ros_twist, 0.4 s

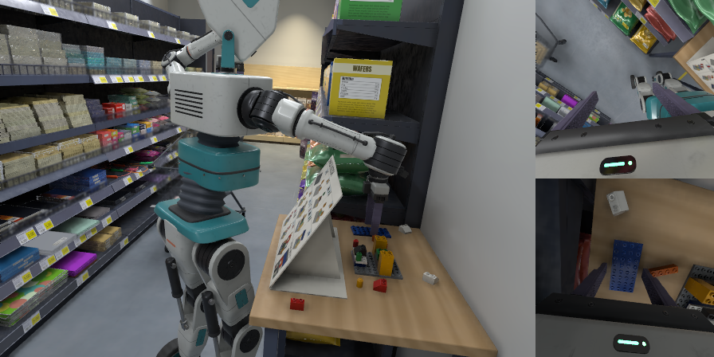R 451 -344 25, 0 0 -100, -70 -71 0, 82. L 270 279 409, 0 0 -100, 0 -100 0, 128. Base. Camera -581 -958 520, 63 72 -29, 76 -65 5

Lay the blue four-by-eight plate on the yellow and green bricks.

right_twist: {linear: {x: 0.000, y: 0.001, z: -0.031}, angular: {x: 0.02, y: 0.00, z: 0.00}}
right_gripper: {position: 0.042}
left_twist: {linear: {x: 0.000, y: 0.000, z: 0.000}, angular: {x: 0.00, y: 0.00, z: 0.00}}
left_gripper: {position: 0.128}
cmd_vel: {linear: {x: 0.000, y: 0.000}, angular: {z: 0.000}}
